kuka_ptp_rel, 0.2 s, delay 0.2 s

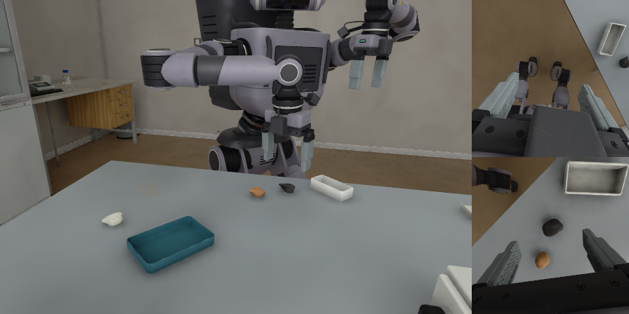R joints 80 63 -80 111 -90 88 -56, 407 -286 84, -1 10 -99, 97 24 1, 94. L joints 112 8 -88 84 111 -97 78, 404 -3 252, 0 0 -100, 0 -100 0, 94. Torso joints 327. Camera 888 -777 332, -77 54 -34, 57 82 3

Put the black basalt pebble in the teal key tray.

R: PTP_REL {A1 0.56, A2 -1.27, A3 -0.74, A4 0.07, A5 -1.05, A6 0.93, A7 1.85}
